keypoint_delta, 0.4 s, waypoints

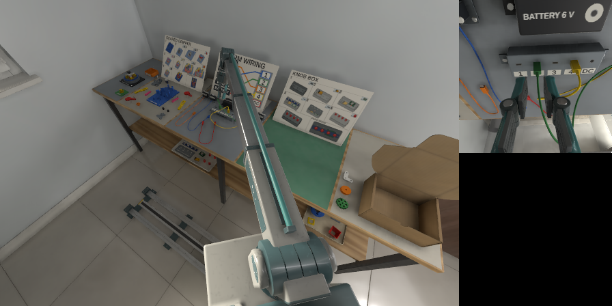R -49 648 954, -16 95 -26, 84 -1 -54, 20. Base. Camera 1561, 0 79 61, 100 0 0

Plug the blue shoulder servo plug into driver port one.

R443476458545512567544511566 B500500500
